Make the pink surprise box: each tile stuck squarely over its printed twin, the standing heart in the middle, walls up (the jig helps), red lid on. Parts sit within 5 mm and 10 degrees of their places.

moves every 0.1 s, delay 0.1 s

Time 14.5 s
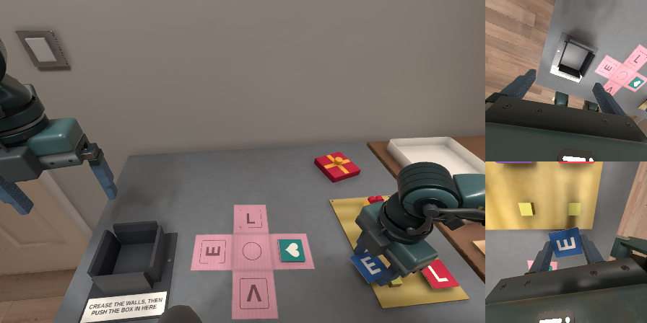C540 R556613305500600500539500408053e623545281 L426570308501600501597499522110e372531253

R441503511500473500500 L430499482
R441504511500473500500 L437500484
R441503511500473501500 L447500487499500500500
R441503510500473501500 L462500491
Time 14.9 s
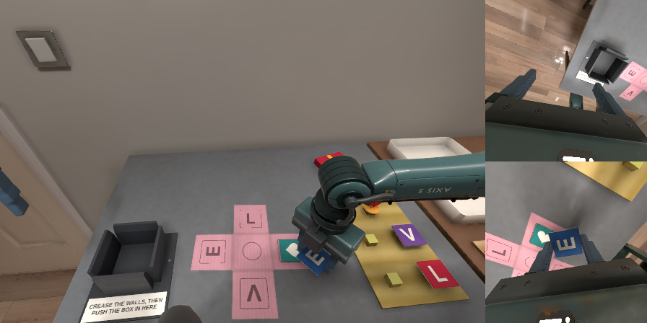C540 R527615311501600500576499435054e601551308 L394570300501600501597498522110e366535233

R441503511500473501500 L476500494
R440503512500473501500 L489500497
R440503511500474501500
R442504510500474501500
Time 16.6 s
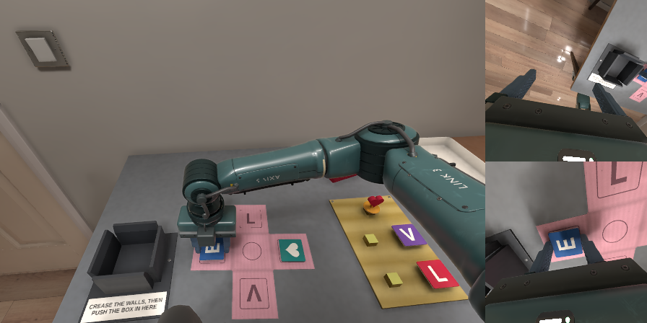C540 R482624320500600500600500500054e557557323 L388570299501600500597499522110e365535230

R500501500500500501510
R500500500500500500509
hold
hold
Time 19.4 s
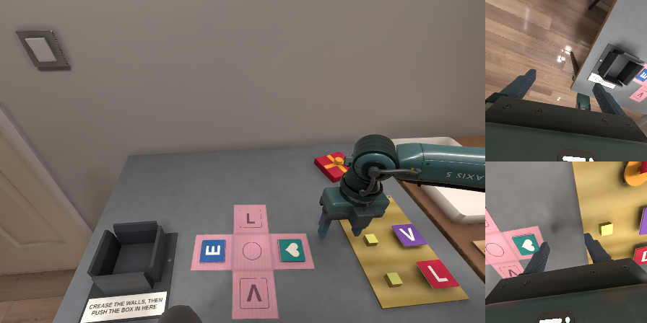C540 R560614323499600500600501506068e622544283 L388570299501600500597499522110e365535230

R558497504
R557497504500499499500
R556497504500498499500
R552499503500498500500
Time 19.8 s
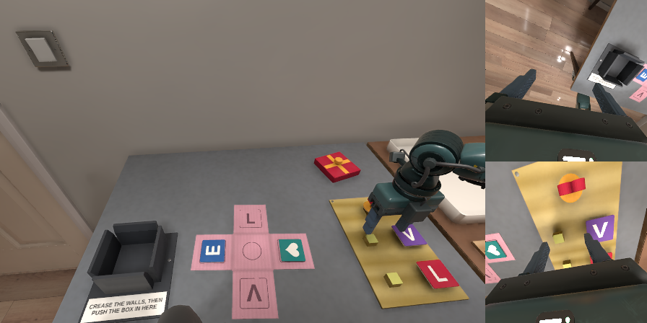C540 R586612325500600500600500508068e629541265 L388570299501600500597499522110e365535230

R539505503
R523509502
R510508501e500503499
R503505500e500503501
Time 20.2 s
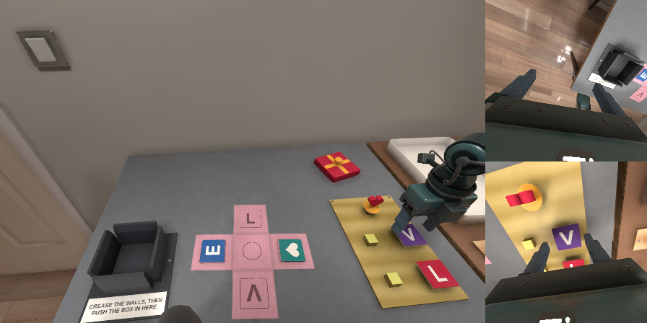C540 R598615325500600500600500509068e630540260 L388569299501600500597499522110e365535230

Re500501501
hold
hold
R499506499500500500497
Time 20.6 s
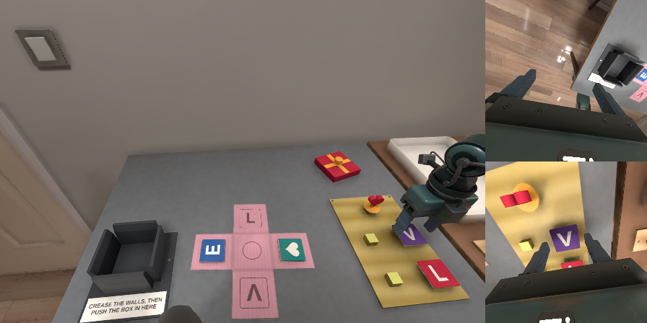C540 R598615325500600500600500509068e630540260 L388569299501600500597499522110e365535230

R499511499500501500496
R500510499
R500506499500501500497
R500503500
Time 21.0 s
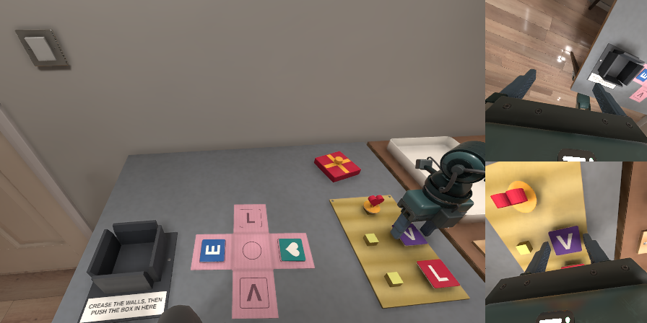C540 R597619325500600500600500508061e630540261 L388569299501600500597499522110e365535230

R500502500
hold
hold
R500500500500500500497
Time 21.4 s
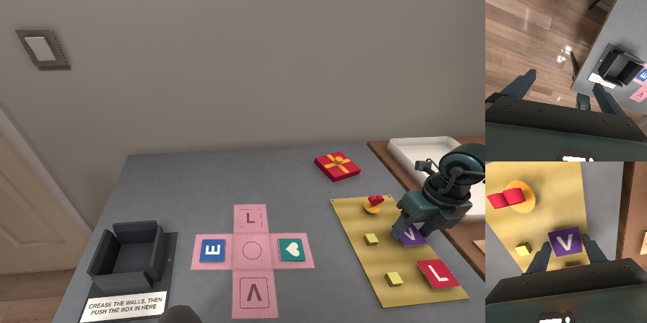C540 R597620325500600500600500508061e630540261 L388569299501600500597499522110e365535230

hold
R500500500500500500497
hold
R500500500500500500497
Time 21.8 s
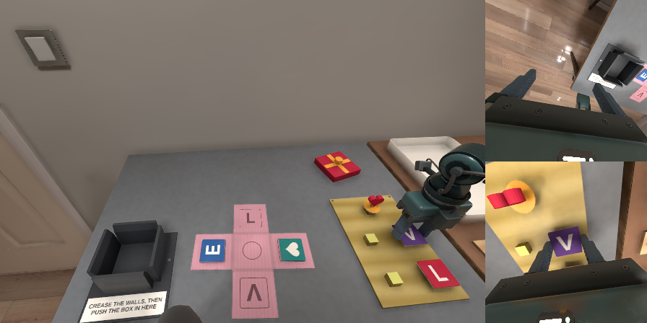C540 R598620325500600500600500508054e630540261 L388569299501600500597499522110e365535230

hold
hold
R499490500500502500500
R495481499500505500500
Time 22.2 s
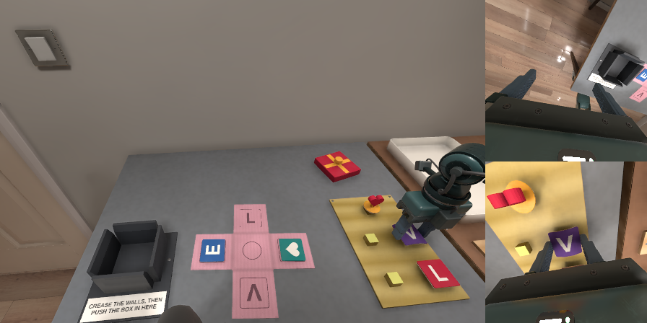C540 R597618325500600500600500506053e630540261 L388569299501600500597499522110e365535230

R485481495500515500500
R475486492500525499500
R470493491500529499500
R469499490500531500500
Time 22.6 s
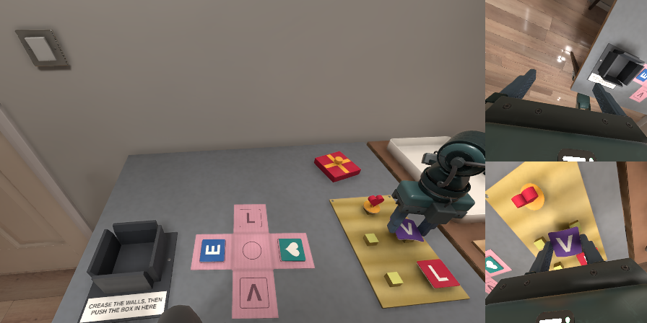C540 R588612322501600500597500474053e630540262 L388569299501600500597499522110e365535230

R469502490500532500500
R468502490500532500500
R468501490500532500500
R469501490500532500500
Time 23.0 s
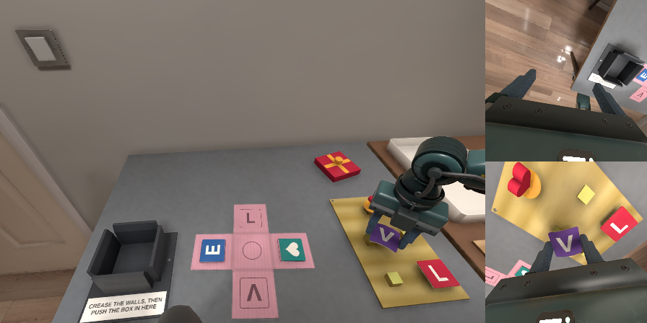C540 R574612318501600500574500432053e628542268 L388569299501600500597499522110e365535230

R469501490500532501500e494503520
R469501490500532501500e493502522
R469501490500532500500e490502525
R469501490500532500500e487502527
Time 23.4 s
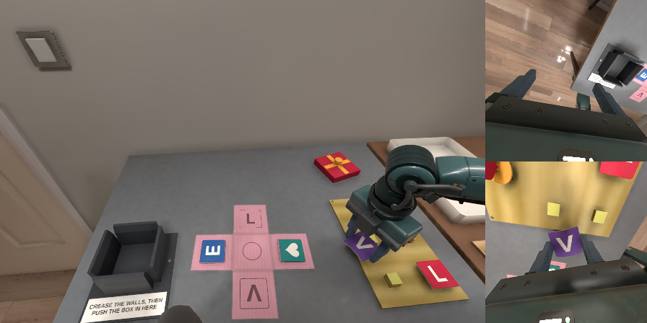C540 R560613314500600500534500406053e625543278 L388570299501600500597499522110e365535230

R469501490500532500500e487504526
R469501490499532500500
R469501490499532500500
R469501490500532500500
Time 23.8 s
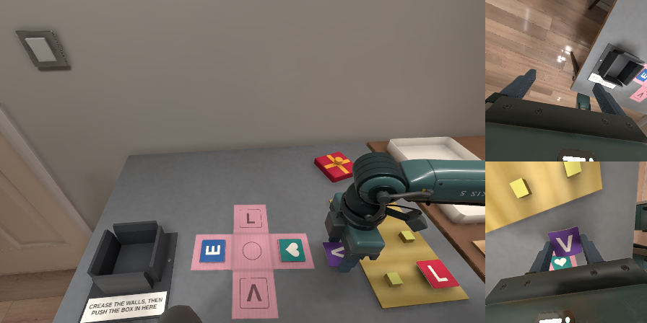C540 R546614309500600500486500401053e618546291 L388570299501600500597499522110e365535230

R469501490500532500500
R469501490500532500500
R469501490500532500500e472507527
R469501490500532500500
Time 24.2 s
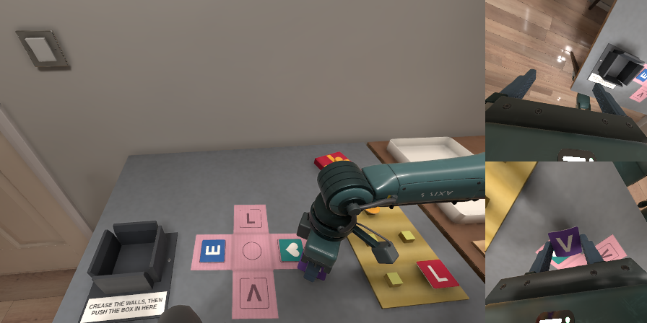C540 R530614304500600500437500423053e607549303 L388570299501600500597499522110e365535230

R469501491500533499500
R469502490500533499500
R469501490501532500500
R469502490500532500500
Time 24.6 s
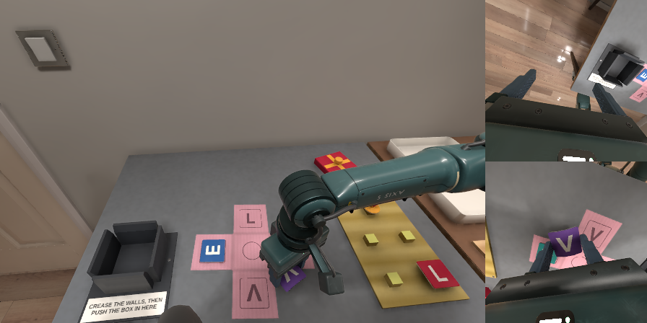C540 R518615301500600500410500456053e592555313 L388569299501600500597499522110e365535230

R470504491500531500500
R472508491500529500500e467513510
R480513494500521500500e476512505
R489516496500511500500e488511501
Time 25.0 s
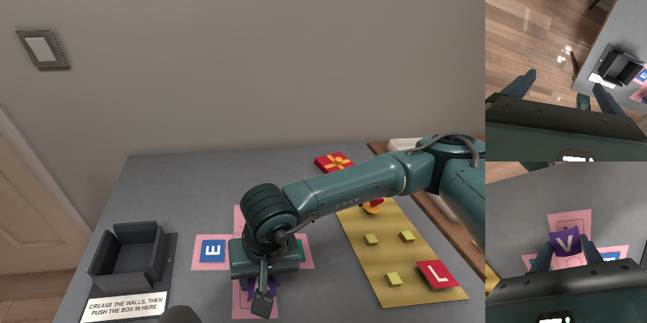C540 R506618297500600500400500496053e578561318 L388570299501600500597499522110e365535230

R496512498500505501500
R499505500
R500502501
R500501500
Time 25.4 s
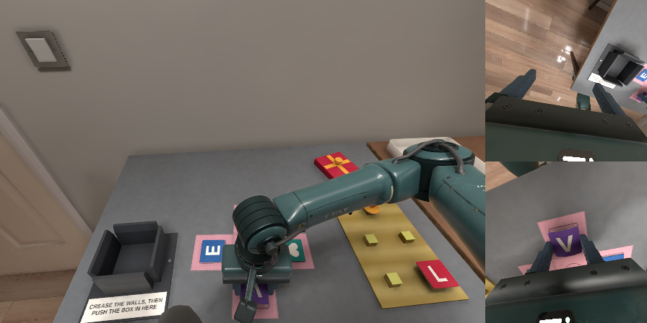C540 R505622297500600500400500501053e577563318 L388570299501600500597499522110e365535230

hold
hold
R501503500
R501506501
R500506501
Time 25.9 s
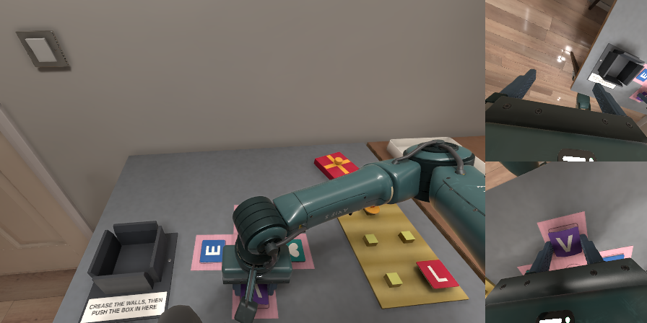C540 R505623297500600500400500500053e578564317 L388570299501600500597499522110e365535230

R500504500
hold
R500501500500500500509
hold
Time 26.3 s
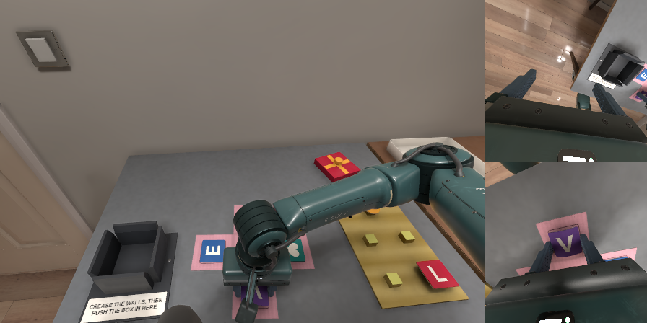C540 R505624297500600500400500500053e578564317 L388570299501600500597499522110e365535230

hold
hold
R500499500
R503495500
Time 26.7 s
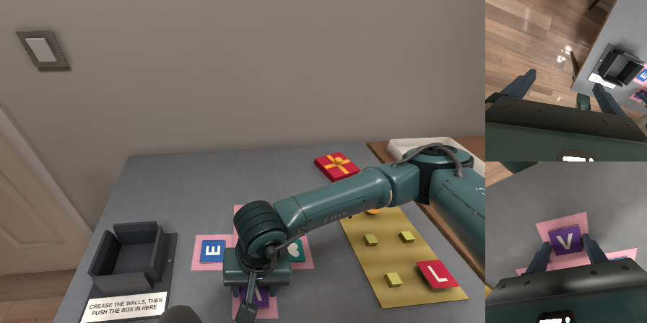C540 R505624297500600500400500500062e578564317 L388570299501600500597499522110e365535230

R507492500
R517495500
R525500500
R519506500 L500500500
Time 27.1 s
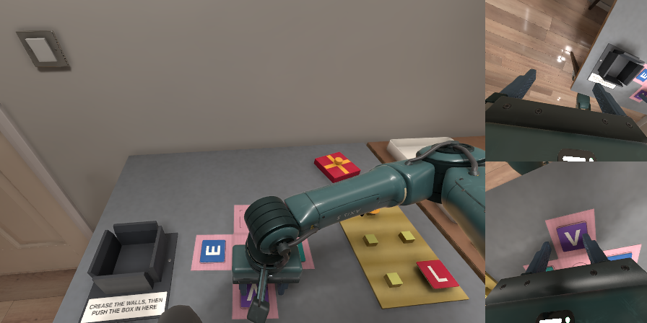C540 R512622297500600500400500500062e585562315 L388570299501600500597499522110e365535230

R507509500
R501506500500500499500
hold
hold
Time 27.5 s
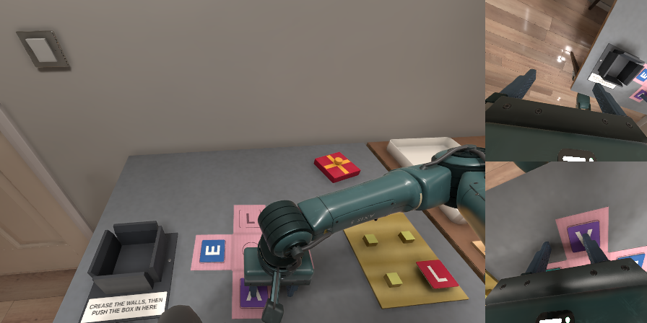C540 R514624297500600500400500500062e587563314 L388570299501600500597499522110e365535230

R502493501500499499500
R506484502500496499500
R520480507500488500500
R537483511500478500506
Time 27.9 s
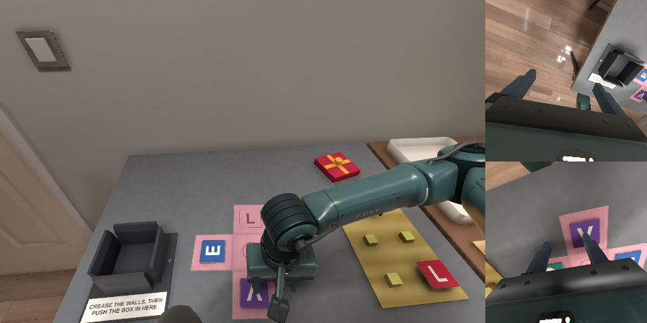C540 R518619298500600500400500491062e592559312 L388570299501600500597499522110e365535230

R546489513500472500500
R549494514500470500500
R551496513500469500500
R552497511500468500500
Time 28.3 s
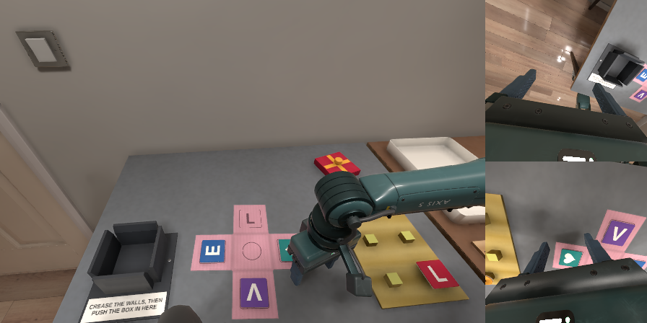C540 R540615304500600500414500450068e614550295 L388570299501600500597499522110e365535230

R553497509500468500500
R553497506500468500500
R554497503500468500500
R555497500500468500500
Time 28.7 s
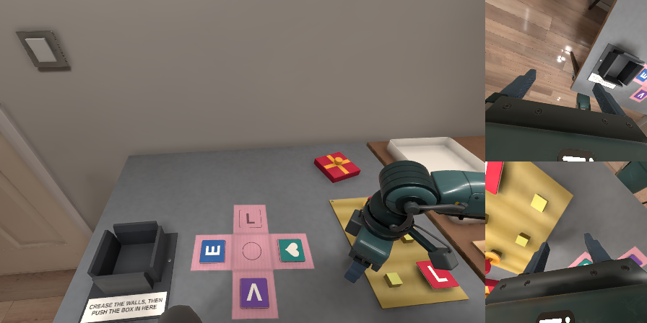C540 R564614306500600500447500415068e628542270 L388570299501600500597499522110e365535230

R555497497500468500500e513488443
R555497495500469500500e507492445
R554497495500470500500e503494449
R550499494500471500500e499492460
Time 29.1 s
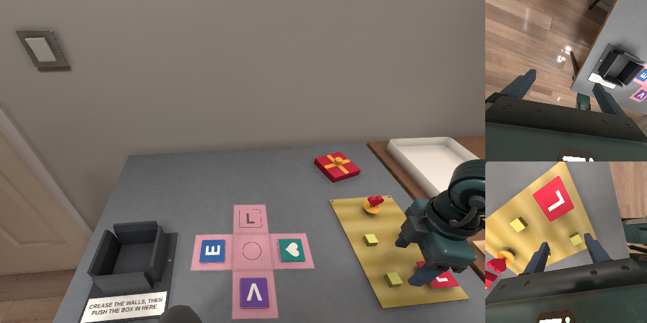C540 R588612304499600500491500400068e631538245 L388570299501600500597499522110e365535230

R536505495500479499500
R521509498500487499500
R510508500
R503504500500498500500
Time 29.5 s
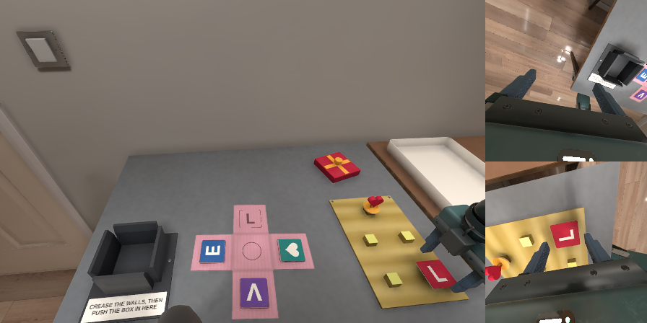C540 R599615303500600500513500401068e631536239 L388570299501600500597499522110e365535230

R500502500
R499501500
hold
hold
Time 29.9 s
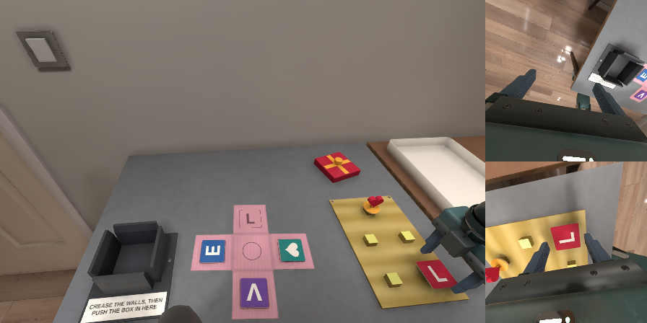C540 R599616303500600500513500401068e631536239 L388570299501600500597499522110e365535230

hold
R501506500500503500497
R501512499500505500500
R501511499500504500496
R501507500
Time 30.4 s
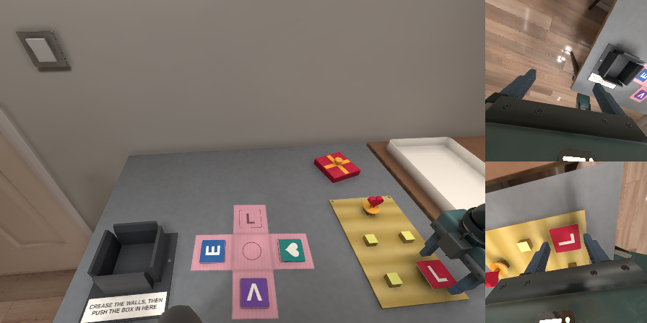C540 R599619302500600500508500400063e631536240 L388570299501600500597499522110e365535230

R500504500500501500497
hold
hold
R500500500500500500497
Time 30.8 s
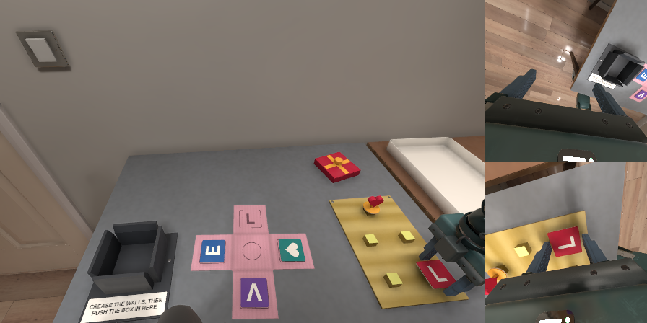C540 R599620303500600500507500400060e631536241 L388570299501600500597499522110e365535230

hold
R500500500500500500497
hold
R500500500500500500497
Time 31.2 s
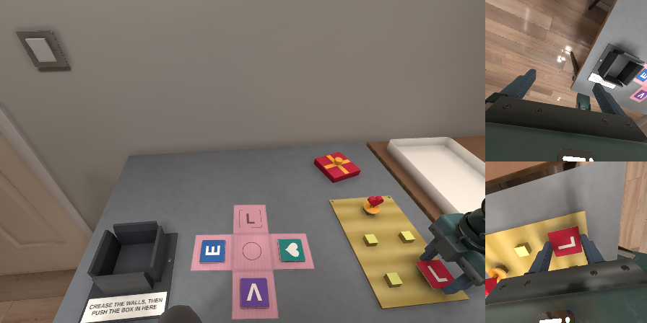C540 R599620303500600500507500400054e631536241 L388570299501600500597499522110e365535230

hold
hold
R498490501500500500496
R492481503
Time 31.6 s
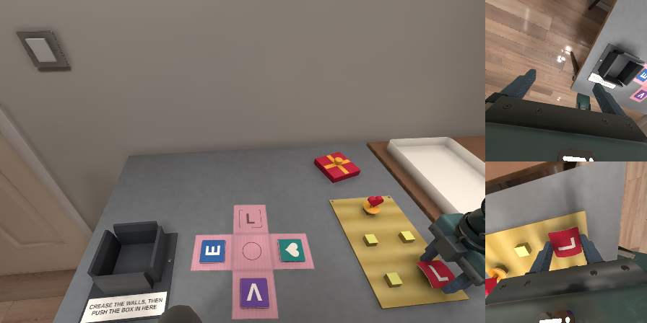C540 R599620303500600500507500400051e631536240 L388570299501600500597499522110e365535230

R486485505
hold
R497500502
hold
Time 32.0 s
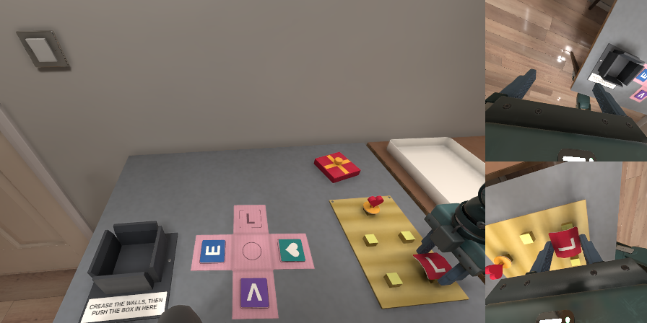C541 R595615304500600500507500400051e631536242 L388570299501600500597499522110e365535230

hold
R496491502
R488483505
R471488511500501500500
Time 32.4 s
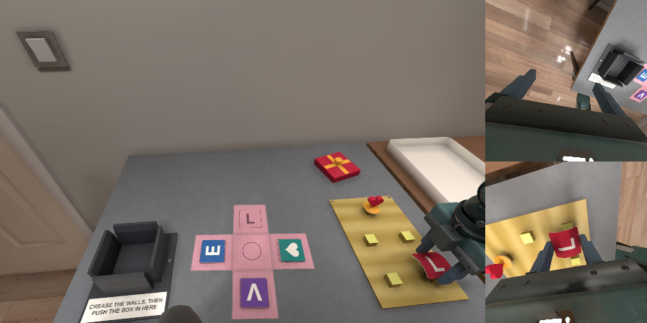C540 R594612305500600500507500400051e631536243 L388570299501600500597499522110e365535230

R455498518
R447504522500501500500
R446506522
R445506522500501500500
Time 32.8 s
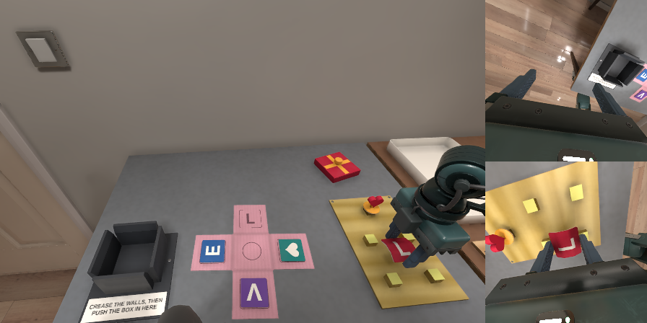C540 R574611313500600500506500400051e628541268 L388570299501600500597499522110e365535230

R445506522500502500500
R445506522e468511559
R445506522500501500500
R445506522500501500500
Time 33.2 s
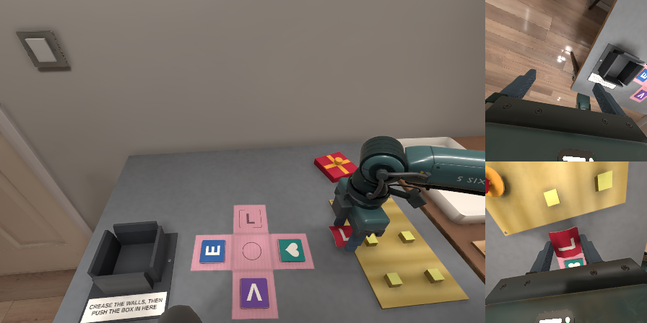C540 R550614323500600500504500400051e614547295 L388570299501600500597499522110e365535230

R445507521500501501500
R445506522501501501500
R445506522501501500500
R446506522500501500500
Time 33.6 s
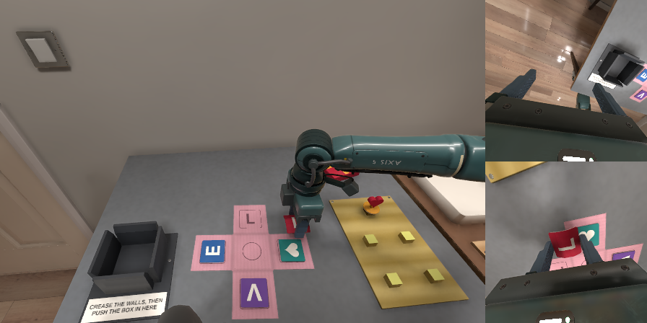C540 R522617335500600500502500400051e594553313 L388570299501600500597499522110e365535230

R449507520500501500500e451505523
R462509515501501501500
R477510510
R490508505
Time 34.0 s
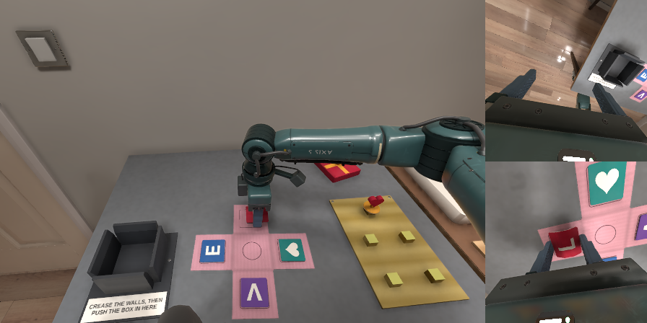C540 R506620341500600500500500400051e577555320 L388570299501600500597499522110e365535230

R497504501
R500502500500500500500
hold
hold
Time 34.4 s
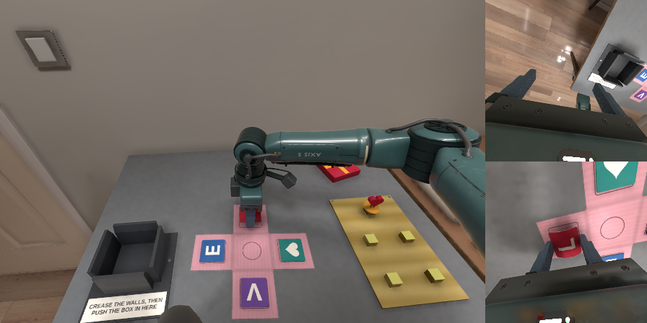C540 R505622342500600500500500400051e576555320 L388570299501600500597499522110e365535230

hold
R500503500500501500500
R500507500
R501507500
R501504500
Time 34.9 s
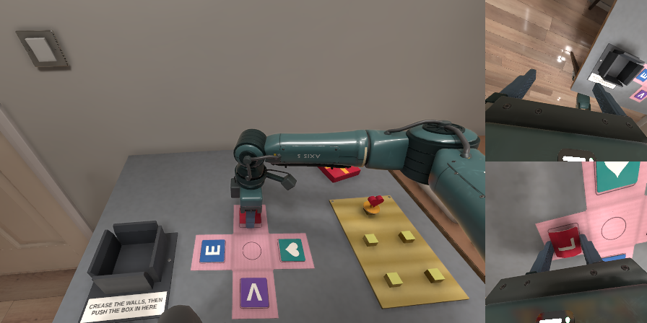C540 R505624342500600500499500400051e576556320 L388570299501600500597499522110e365535230

hold
R500500500500501500511
hold
hold
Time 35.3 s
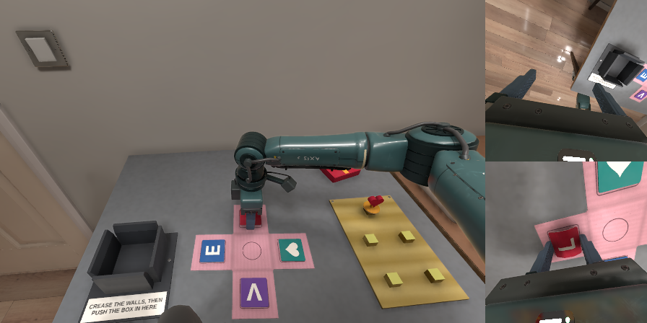C540 R505624342500600500498500400057e576557320 L388570299501600500597499522110e365535230

hold
R500500501
R500496503
R500492507
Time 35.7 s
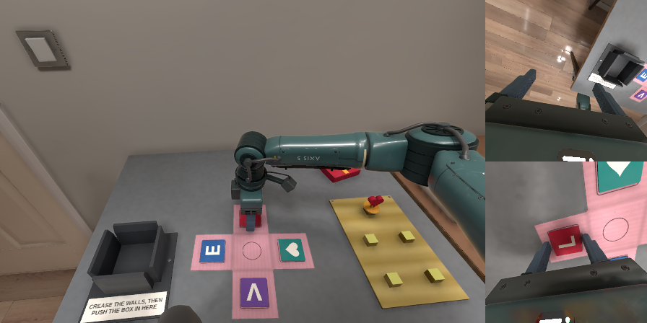C540 R505624342500600500498500400062e576556320 L388570299501600500597499522110e365535230

R500495518
R499500525
R499505518
R500508507
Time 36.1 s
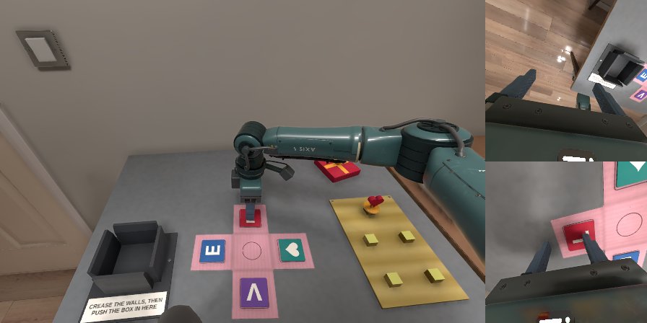C540 R505623350500600499498499400062e573556321 L388570299501600500597499522110e365535230

R501507501
hold
hold
R503494500
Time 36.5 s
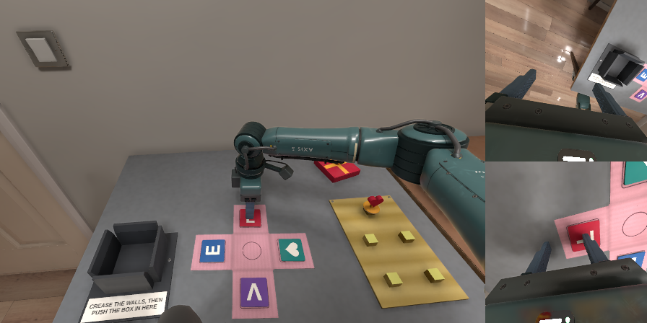C540 R505624351500600499498499400062e573556321 L388570299501600500597499522110e365535230

R509484499501499500500
R526477499
R544478497500498500478
R554483497500498500500
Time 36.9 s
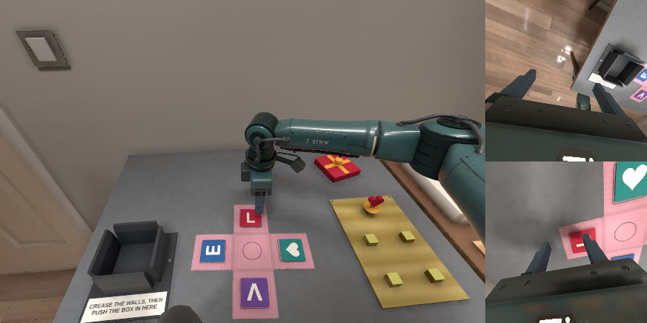C540 R516616350500600500500500400062e584552318 L388570299501600500597499522110e365535230

R557487497500498500500
R558488497500498500500
R558488497499498500500
R558488497499498499500
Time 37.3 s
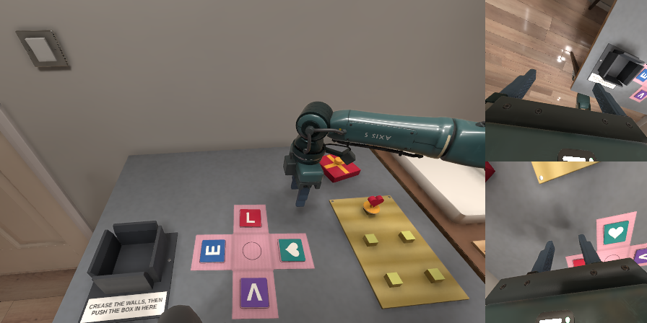C540 R545609348499600500504500400040e604548306 L388570299501600500597499522110e365535230

R558488497500498499500e535489467
R558488496500498500500e532489465
R558488496500498500500e528491465
R557490497500498499500
